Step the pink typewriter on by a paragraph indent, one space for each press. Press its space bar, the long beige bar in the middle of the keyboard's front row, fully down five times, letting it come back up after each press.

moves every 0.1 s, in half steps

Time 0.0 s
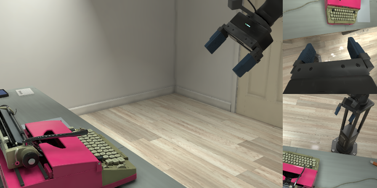C517 R545540443431572496452459577094

R500500500500500500460
R493504504498500501460
R480510510496502499460
R461518518494502500500
R445526525492504500460
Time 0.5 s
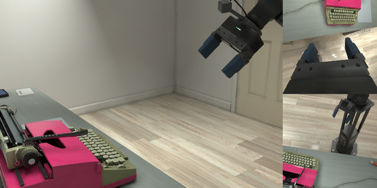C517 R539543445431572494453462579076

R443528527491504498460
R454524522493502498460
R463520517494502500460
R465518517494502500460
R463516517494502500460
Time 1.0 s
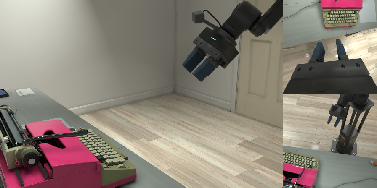C517 R528549451432572490454468583031

R465518517494502500464
R469520516496502499500
R469520516496502501500
R469520514494502502500
R463524517494504500500
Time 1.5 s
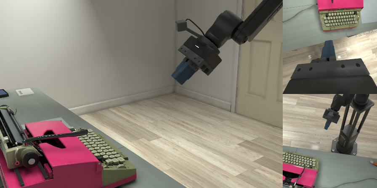C517 R519555455432572488456472585000

R447538524492504500500
R432550531487504500500
R427556534487504500500
R429558534487506500500
R429558534487506498500
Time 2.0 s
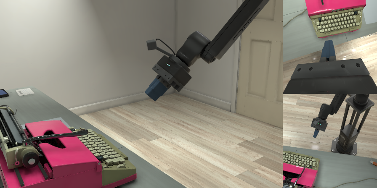C517 R500570463432571483459483590000

R431560533485504498500
R431562533485504500500
R432562531487506500500
R436562530487506500500
R442558528487504500500
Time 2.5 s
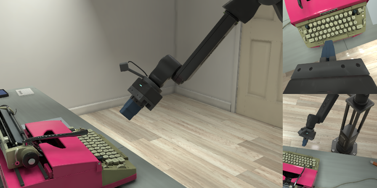C517 R484585471432570478463494593000

R452548523489504499500
R463538517494504500500
R474526512496502501500
R483516507496500501500
R490506503
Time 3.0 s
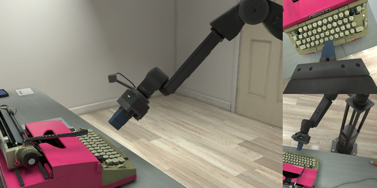C517 R475595475431568474465500594000

hold
R500500500
hold
R499502498
R493510496
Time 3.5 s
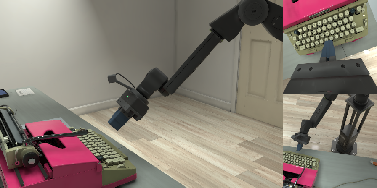C517 R474595475431568474465500594000

R488520493
R487530491
R485534492
R489534493
R493528496
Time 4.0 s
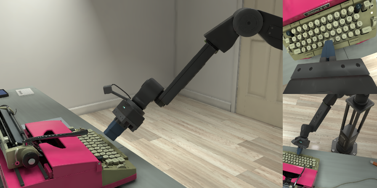C517 R471603473431568474465500594000

R498520499
R500516500
R500512500
R500512500
R500510500
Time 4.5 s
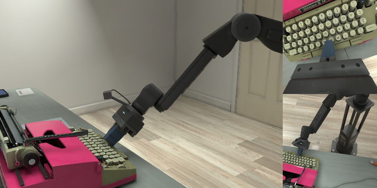C517 R471607473431568474465500594000

R500510500
hold
hold
R500500500
R500492500
R500486500
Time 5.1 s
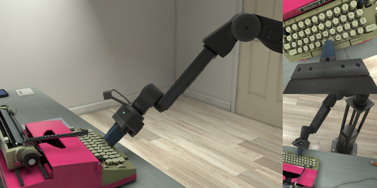C517 R471606473431568474465500594000

R500486500
R500496500
R500508500
R500514500
R500512500
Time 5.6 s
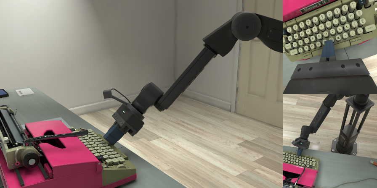C517 R471606473431568474465500594000

R500510500
R500508500
R500500500
R500492500
R500486500
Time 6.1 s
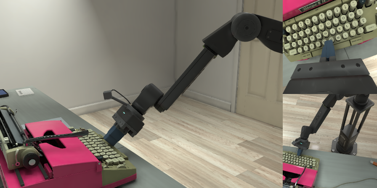C517 R471606473431568474465500594000

R500486500
R498496501
R498508501
R500514500
R500512500
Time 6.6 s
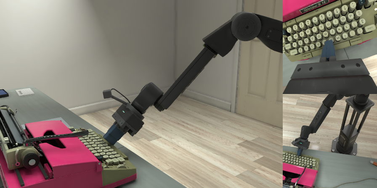C517 R471606473431568474465500594000

R500510500
R500508500
R500500500
R500492500
R500486500
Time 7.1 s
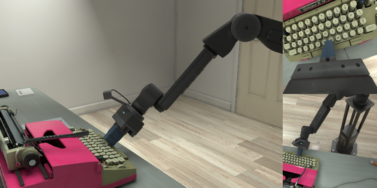C517 R471606473431568474465500594000

R500486500
R500496500
R500508500
R500514500
R500512500
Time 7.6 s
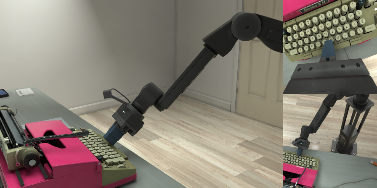C517 R471606473431568474465500594000

R500510500
R500508500
R500500500
R500492500
R500486500
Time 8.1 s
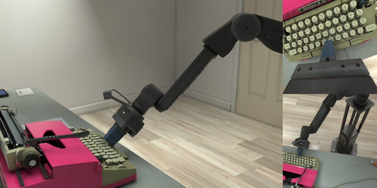C517 R471606473431568474465500594000

R500486500
R500496500
R500508500
R500514500
R499512498
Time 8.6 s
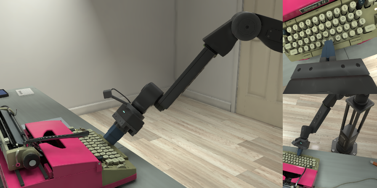C517 R471606473431568474465500594000

R500510500
hold
R500488500
R500468500500500500540
R512438505500500500540
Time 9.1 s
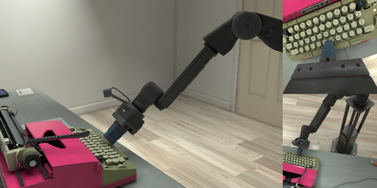C517 R471604473431568474465500594000

R524416511500500500540
R539406520500500500540
R549410523499500498540
R544428522499500498540
R534450515500500500540
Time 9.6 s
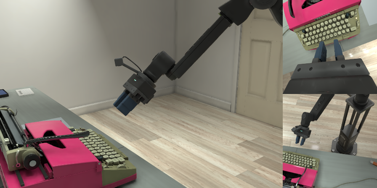C517 R480583477431568474465500594025

R519476509500500500540
R507492502500500500540
R500500500500500500540
R500500500500500500538
hold
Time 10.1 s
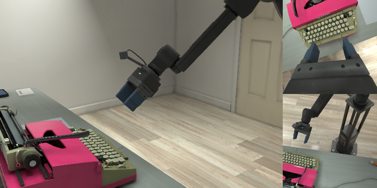C517 R483578479431568474465500594074

hold
hold
hold
hold
hold
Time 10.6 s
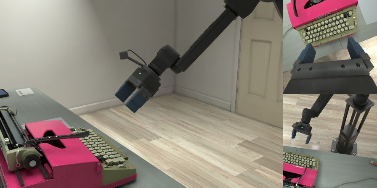C517 R483578479431568474465500594094

hold
hold
hold
hold
hold
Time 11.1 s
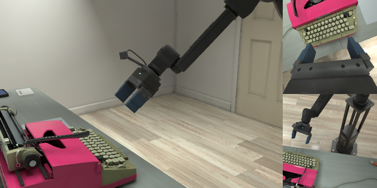C517 R483578479431568474465500594094

done
